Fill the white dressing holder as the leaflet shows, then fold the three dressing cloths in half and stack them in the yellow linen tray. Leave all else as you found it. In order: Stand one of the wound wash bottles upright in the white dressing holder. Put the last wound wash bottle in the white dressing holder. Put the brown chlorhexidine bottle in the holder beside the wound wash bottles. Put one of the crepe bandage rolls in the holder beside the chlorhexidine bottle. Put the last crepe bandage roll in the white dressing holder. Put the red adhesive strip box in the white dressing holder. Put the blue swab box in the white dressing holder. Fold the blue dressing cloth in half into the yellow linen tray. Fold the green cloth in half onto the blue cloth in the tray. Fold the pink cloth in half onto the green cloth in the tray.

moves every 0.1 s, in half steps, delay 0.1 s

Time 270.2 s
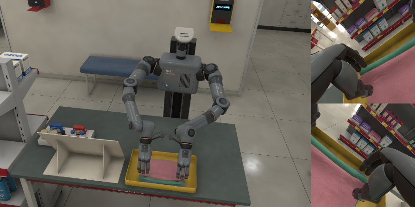C533 R500784521500600495489495401046t517516623i526578625m506578625r485578621e470720629 L545782515499600495511505599046t517484623i526422624m506422624r485422621e612736610

R502446517t500482500i502517500m500517500r499516500 L506448515t500518500i501486500m500483500r499485500
R499440530t500482499i501514500m500517499r499514499 L515440525t500518499i502484500m500483500r499484500
R495440547497500500500t500486498i501510499m500514499r499513499 L525440539497500500500t500514498i501487499m500486500r499486500
R491452565494500501500i501507499r499510500 L541456551496500499500i501492499
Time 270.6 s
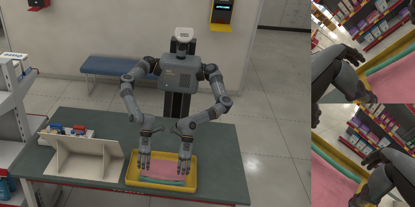C533 R500773525499600494489494401088t517494623i528599625m506599625r483597621e464714631 L547772519499600495511505599088t516506623i528402625m506401625r483402621e617733609

R488470578494500501500t500497499m500504500 L551472560494500501500e583498524
R484482583494500501500 L557482562494500501500e587498533
R483486584494500501500 L557488562494500501500e582500539
R484488585497500500500 L557490562
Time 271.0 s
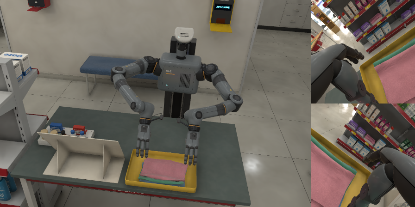C533 R497765540499599489489489401096t517487622i529606624m506607624r482607621e449706642 L557764531499599489511511599096t516513622i529394624m506393625r482393621e634733615

R484488585497500500500 L557490562497500500500
R483486584494500501500 L559488564494500501500
R483486584494500501500 L560488562494500501500
R486486584494500501500 L560488562494500501500
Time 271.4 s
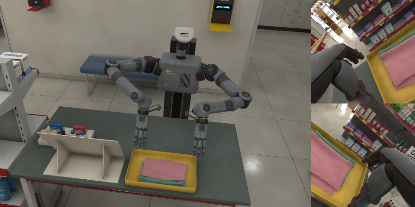C533 R494762559498599484489484402096t517487622i529606624m506607624r482607621e438701655 L570761544498599485510515598096t516513622i529394623m506393625r482393621e651732625

R484488583496500502500 L559488564494500501500
R484488583496500502500 L557488562496500499500e564456570
R483488584496500499500 L559490561496500499500e557438572
R483488584496500499500 L557488562496500502500e554428583
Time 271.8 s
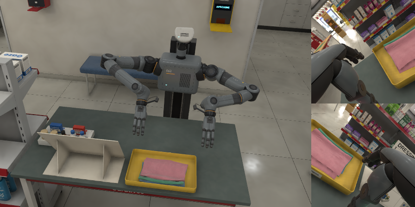C533 R490759577497598480489480403096t517487622i529606624m506607624r482607621e431697671 L583759557498598480510521597096t516513622i529394623m506393625r482393621e665725639

R484488580496500502500 L554488560496500502500e544414588
R489488561496500502500 L542490547
R493494541 L527496530498500499500e510440547
R493498531500500500500 L519500521e508476538
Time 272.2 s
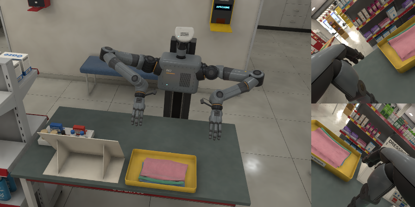C533 R487756593497597475489475404096t517487622i529606624m506607624r482607621e428693687 L595756569497597476510525596096t516513622i529394623m506393625r482393621e674708657

R493498525 L522498518500500500500e508484540
R495496522497500500500 L524496517497500500500e502472538
R497496523 L513498519e497464526
R497496516 L500500513500502500500e495472512
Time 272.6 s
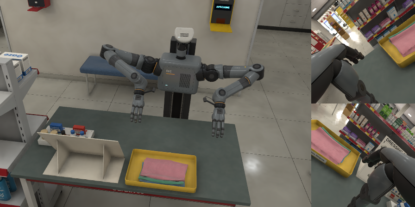C533 R486755599497597474489474404096t517487622i529606624m506607624r482607621e428692695 L600755573497597474510526596096t516513622i529394623m506393625r482393621e675702665

Le496486502
hold
R501502498 L501500498
hold
